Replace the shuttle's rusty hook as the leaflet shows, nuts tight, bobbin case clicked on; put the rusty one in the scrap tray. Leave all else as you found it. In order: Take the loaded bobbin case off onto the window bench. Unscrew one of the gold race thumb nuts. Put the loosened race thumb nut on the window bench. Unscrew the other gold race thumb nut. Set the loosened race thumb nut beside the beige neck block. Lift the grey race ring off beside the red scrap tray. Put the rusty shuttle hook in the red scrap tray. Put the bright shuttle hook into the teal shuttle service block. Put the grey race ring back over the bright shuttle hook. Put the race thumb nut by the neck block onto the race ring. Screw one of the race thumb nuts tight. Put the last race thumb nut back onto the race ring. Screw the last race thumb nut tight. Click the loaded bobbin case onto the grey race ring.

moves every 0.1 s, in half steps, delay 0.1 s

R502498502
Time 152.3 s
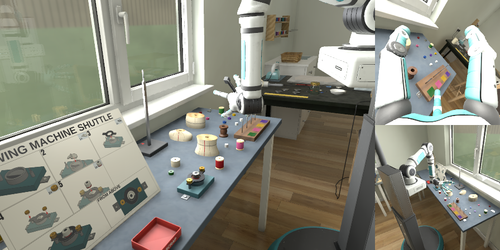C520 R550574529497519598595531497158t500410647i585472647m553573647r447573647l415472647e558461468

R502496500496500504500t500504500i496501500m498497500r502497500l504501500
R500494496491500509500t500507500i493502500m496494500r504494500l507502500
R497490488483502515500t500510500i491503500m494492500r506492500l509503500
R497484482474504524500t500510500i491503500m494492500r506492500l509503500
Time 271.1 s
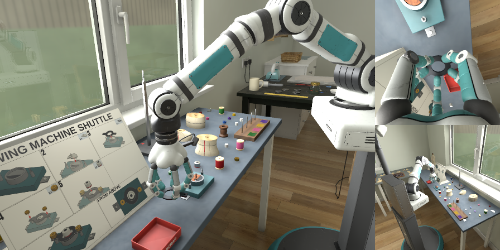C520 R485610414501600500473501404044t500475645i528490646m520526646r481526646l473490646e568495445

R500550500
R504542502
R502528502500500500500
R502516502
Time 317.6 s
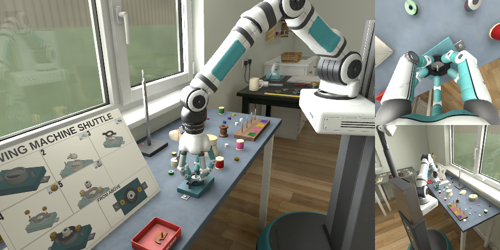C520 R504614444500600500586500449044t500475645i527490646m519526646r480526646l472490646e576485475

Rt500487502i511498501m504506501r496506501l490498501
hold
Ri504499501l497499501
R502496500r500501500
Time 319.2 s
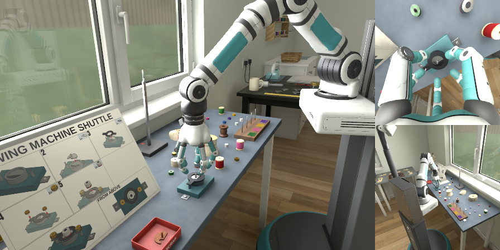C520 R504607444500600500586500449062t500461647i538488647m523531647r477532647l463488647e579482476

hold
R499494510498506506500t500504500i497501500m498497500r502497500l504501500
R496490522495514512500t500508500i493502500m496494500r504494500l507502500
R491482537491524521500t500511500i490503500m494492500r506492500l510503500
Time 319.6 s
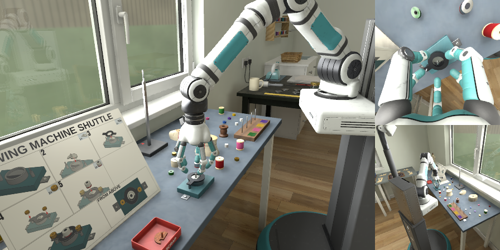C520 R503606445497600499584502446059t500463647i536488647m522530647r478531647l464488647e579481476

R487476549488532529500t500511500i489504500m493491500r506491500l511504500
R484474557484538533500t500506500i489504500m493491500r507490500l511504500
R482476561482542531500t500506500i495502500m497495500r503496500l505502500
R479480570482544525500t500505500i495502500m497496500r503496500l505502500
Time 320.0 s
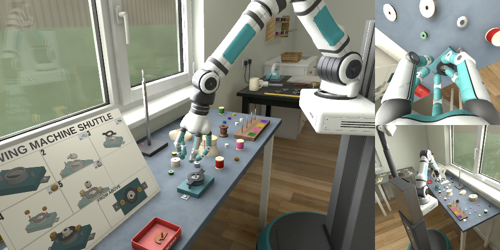C520 R499602456475596493566512426035t500474647i524492647m515520647r485521647l476492647e585473483

R475482576481548519500t500505498i495502498m497496498r502497498l505502498
R472488584483554509500t500502500i498501500m499499500r501499500l502501500
R468494590482558499500i499500500m500499500r501499500
R468504588485556489500
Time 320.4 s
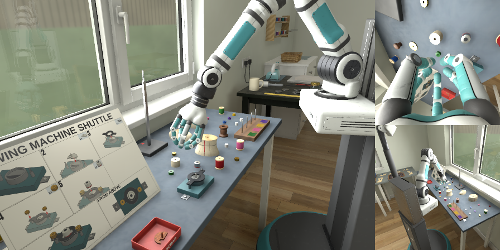C520 R491599476461592493526504404028t500479647i521493647m513518646r487518646l480494647e587469493

R470508580488550479500
R473514568492544471500
R476518562496542466500
R478518558497540464500
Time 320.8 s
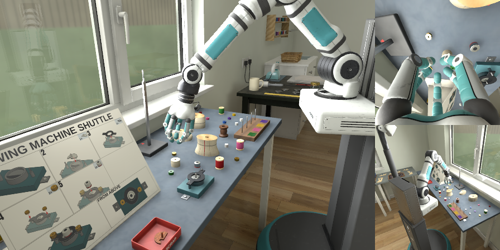C520 R486602490476597497494495400027t500479647i521493647m513517647r487518647l479493647e581474497

R480516552500536466500
R485512539500526476500
R492508525501516486500
R499502512501508492500
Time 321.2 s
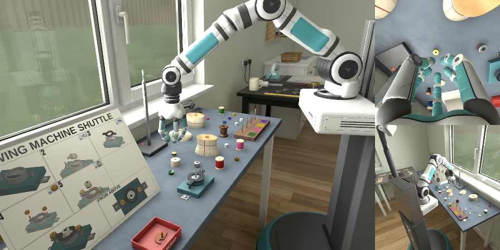C520 R482605500498600499470499405027t500479647i521493647m513517647r487518647l479493647e570486501

R500498504
hold
hold
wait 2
R504508502
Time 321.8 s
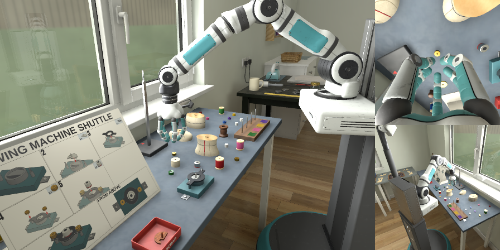C520 R482605501500600500468500405027t500479647i521493647m513517647r487518647l479493647e568488501

R504520502
R504536504
R504548506
R506550506
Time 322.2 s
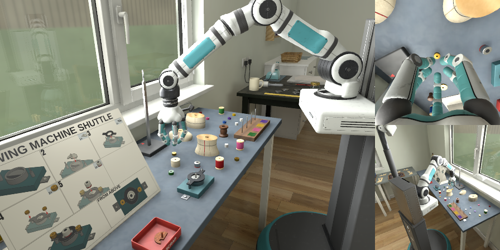C520 R482612501500600500468500405027t500479647i521493647m513517647r487518647l479493647e566492502

R506544506
R506532504
R502522502
R502512502
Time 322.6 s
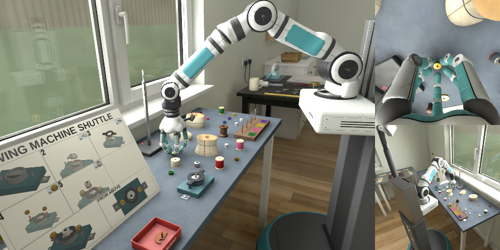C520 R483620502500600500468500405027t500479647i521493647m513517647r487518647l479493647e564495502

R502506502
hold
hold
Rt500503500i498501500m499499500r501499500l503501500
Rt500506500i495502500m497496500r503496500l506502500
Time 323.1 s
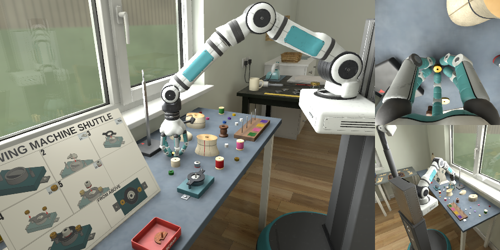C520 R483623502500600500468500405027t500479647i521493647m513517647r487518647l480494647e563496502

hold
Rt500506500i495502500m496496500r503496500l506502500
Rt500506500i495502500m496496500r503496500l506502500
Rt500506500i495502500m496496500r503496500l506502500
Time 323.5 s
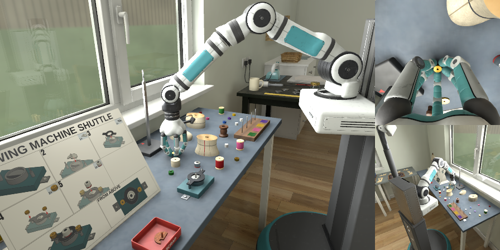C520 R483622502500600500468500405018t500485647i516495647m510514647r490514647l485495647e563496502

Rt500501499i494502499m500499499r500499499l501500499
Rt500505497i496501498m497495497r503496497l506502497
Rt500508495i492502495m494491494r506492495l510503494
Rt500511494i488503492m491488492r508488492l515505491
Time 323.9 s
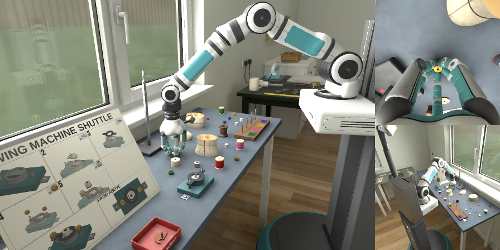C520 R483622502500600500468500405016t500486648i513496648m510514648r490514647l486496648e563496502

Rt500511494m491487491r508488492l515505491
Rm491488492
hold
hold
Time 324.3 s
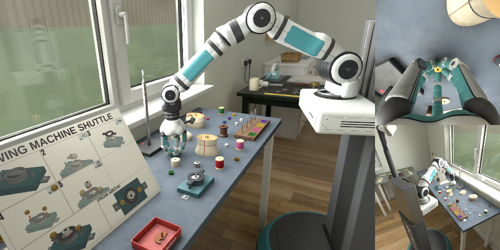C520 R483622502500600500468500405013t500487647i513496646m509513647r491513647l488496647e563496502

R502494502
R502490502
R502480502
R502470500
R502454500
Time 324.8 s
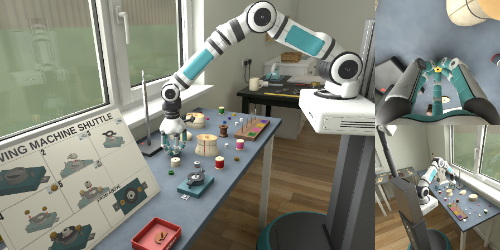C520 R483620502500600500468500405013t500487647i513496646m509513647r491513647l488496647e564494502

R502442500500498502500
R505440490499490508500
R510446475499482512500
R513456459500470522500i488503493r508489493l514506492
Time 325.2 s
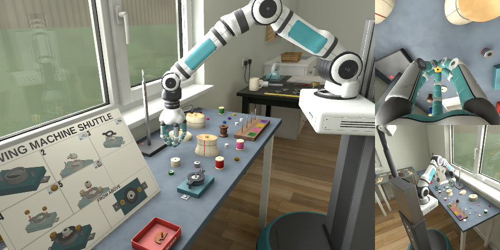C520 R483610501497600500471499404013t500487647i513496646m509513647r491513647l488496647e568488501

R516468447500458530500
R520472438505452536500
R521476434507450536500
R523480428510446531500
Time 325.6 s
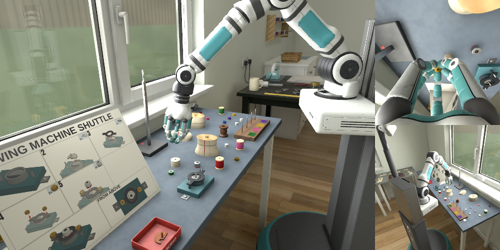C520 R486601487474596497505498400013t500488647i513496646m509513647r491513647l487496647e582474496

R523484422514444525500
R524490414515438517500
R524496408519434509500
R524502408520436501500
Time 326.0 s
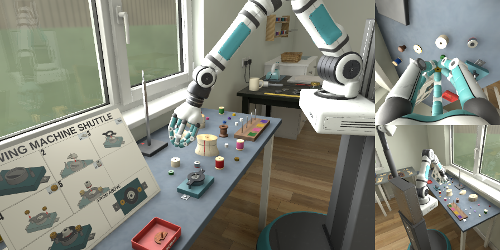C520 R490599472461592492543511410013t500488647i513496646m509513647r491513647l487496647e587470491

R522506412522440492500
R518512420521444482500
R517516429522448474500
R515518433520450471500
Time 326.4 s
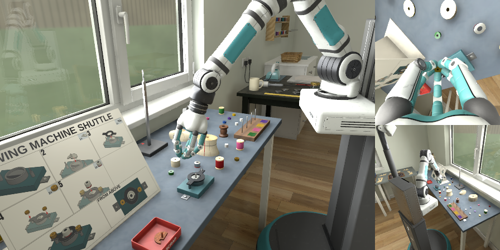C520 R495601452470595491579519442013t500488647i513496646m509513647r491513647l487496647e585473483

R515520435518452469500
R512522445512458473500
R509524459507468479500t500510495r507488493l514507491
R507522479503482488500
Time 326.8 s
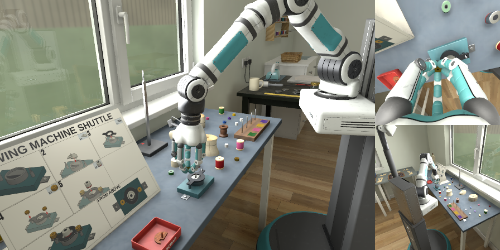C520 R498606438494600498597505476013t500488647i513496646m509513647r491513647l487496647e578484474

R503518492502492496500
R502512500
R502510502
hold
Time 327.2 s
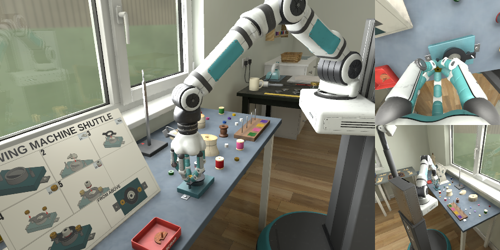C520 R499610435500600500599500485013t500488647i513496646m509513647r491513647l487496647e575489471

R502502502
R502504502
hold
hold
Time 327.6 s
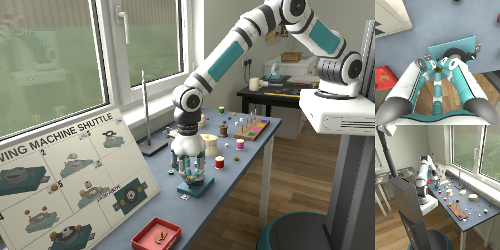C520 R499611435500600500599500485013t500488647i513496646m509513647r491513647l487497647e574489471

R500502502
R498502502
R500502504
hold
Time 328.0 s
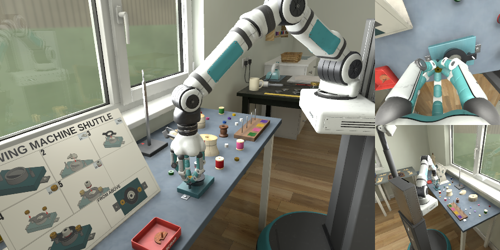C520 R498611435500600500599500485013t500488647i513497646m509513647r491513647l487497647e574489471

R506498504
R508496503
R508498501
R508498499
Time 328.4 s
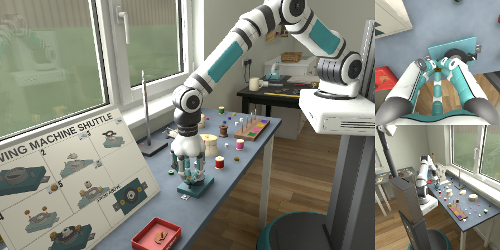C520 R499611435499600500599501485013t500488647i512496646m509513647r491513647l487496647e574489471

R506498500
R504498498
R502498498
R500496500
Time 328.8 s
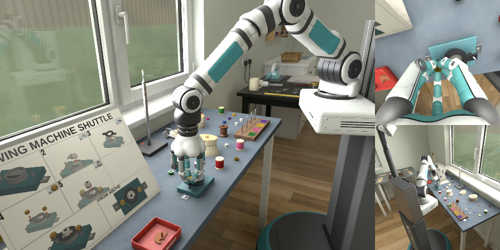C520 R499611435499600500599501485013t500487647i513496646m509513647r491513647l487496647e574489471

R500496502
R500498504
R502498504
R506498502
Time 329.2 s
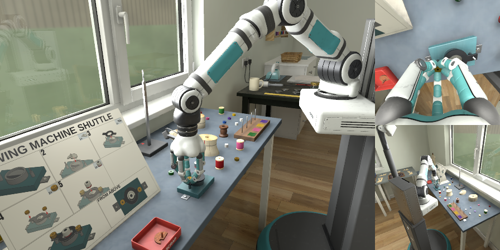C520 R498612435500600500599500485013t500488647i513496646m509513647r491513647l487496647e574490471

hold
hold
R504500502500502498500i489503494m490489492r509488492
R506502502500504498500
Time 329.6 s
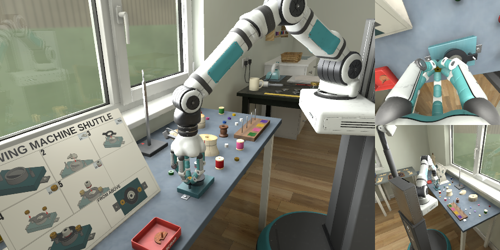C520 R499612435500600500599500485013t500487647i513496646m509513647r491513647l487496647e574489471

R506504502500504500500
R506504502500512500500
R506504502500548500500
R506500502500584500500
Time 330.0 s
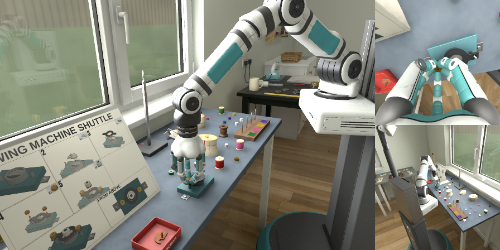C520 R498612435500600500597500475013t500487648i513496647m508513647r492513647l487496647e574490471

R506500502500600498500
R506500502500604498500i489504493m492489492r507488492
R506500502500606498500
R506500500500606500500
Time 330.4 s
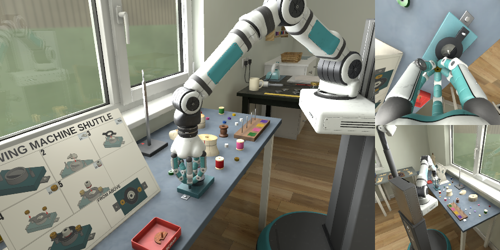C520 R499612435500600500554500416013t500487648i513496646m509513647r492513647l487496647e574490471

R506500500500604500500
R506500500500604498500
R504500500500606498500
R504500500500606500500t499511494i490505494m492489493l515506491
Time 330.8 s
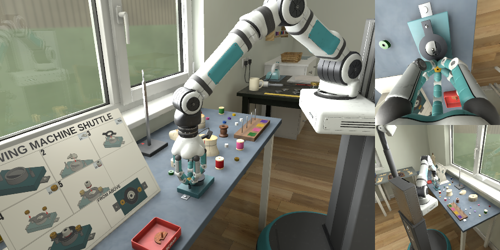C520 R499613435500600500478500402013t500487648i512496646m509513647r492513647l487496647e574490470

R504500500500604500500
R504500500498604500500
R502500500498604500500
R502500500500604500500
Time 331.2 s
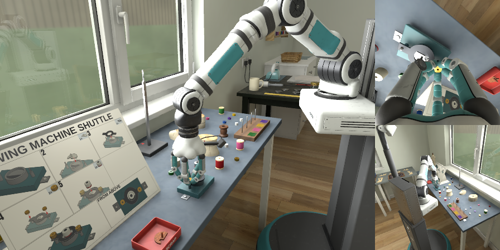C520 R499613435500600500415500448013t500487647i513497646m509513647r491513647l487496647e574490470

R502500500500604500500
R502500502500604500500
R502500502498604500500
R502500502498604500500
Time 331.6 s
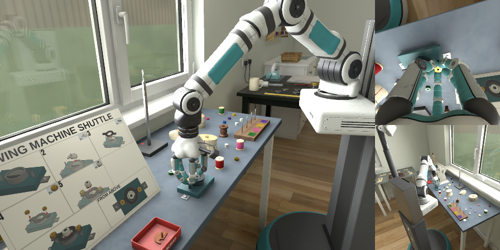C520 R499613434500600500406500533013t500488647i513497646m509513647r492513647l488496647e574490470

R502500502500604500500
R502500502500604500500
R502500504500604500500
R502500504500604500500
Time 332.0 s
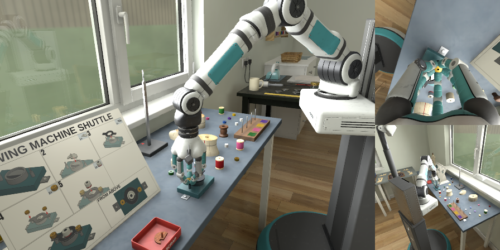C520 R499613434500600500449500586013t500487647i513496647m509513647r492513646l488496647e574490470

R502500504500604500500
R502500504500604500500r506488493
R504500504500600500500
R504500506500568500500
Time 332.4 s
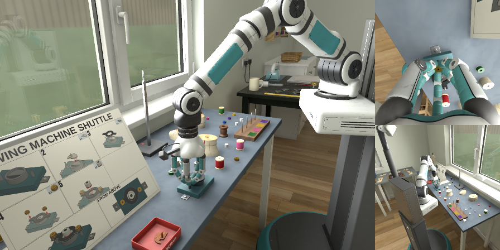C520 R499613434500600500525500597013t500487647i513496647m509513647r492512646l488496647e574490470

R504500506500526498500
hold
R504500506500500500500
Ri488504494m492488493l513507492
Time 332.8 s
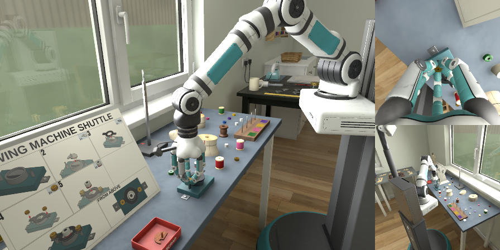C520 R499613434500600499545500589013t500487647i513496647m509513647r492512646l488496647e574490470

Rt500509495i490503495m493490494r505490495l511506493
Rt500504498i496501498m497496498r502496498l505503497
Rt500500499i500500499m500501500r500501500l499500500
R504500504502496500500t500499500i501500500
R504500504502492500500m500501500r500501500
R504500504500460500500i501500500m501501500r499501500l500500499
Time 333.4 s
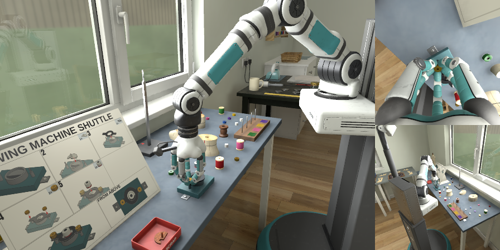C520 R499613434500600500543500590016t500485648i515495647m510514647r491513647l486495648e574490470

R504500504500420500500t500499499i502500499m502502499r498502499l498500499
R502498502500400500500t500494499i506498499m503505500r496505500l493499499
R502498502500396500500t500493498i506497499m503504500l493499499
R502498502500396500500m501502500r498503501l495499500
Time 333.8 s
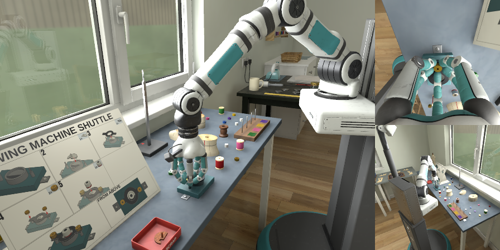C520 R499613435500600500486500599023t500481647i519495646m512517647r489516646l483494647e574490470

R502496502500396500500t500499499i501499500m500499499r500500501l499500500
R502496500500396500500t500501500i498500500r500499500
R502498500500396500500m500499500
R502498502500396500500
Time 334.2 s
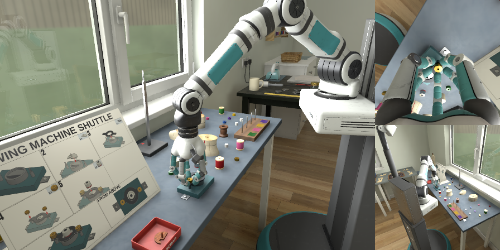C520 R499613435500600500420500559026t500479646i521493646m512517646r488517647l480494646e574490470

R502498502500396500500
R502498502500396502500
R502498502498396500500
R502496502500396500500
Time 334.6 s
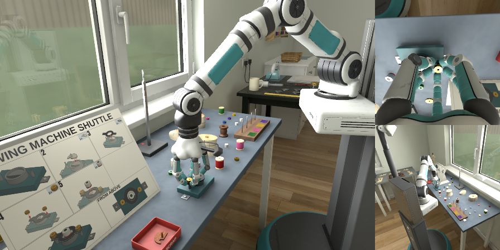C520 R499613435500600500403500474026t500479646i519493646m512517647r488517647l481494646e574490470

R502498502500396500500
R502498500500396500500
R502498500500396500500
R502496502500396500500
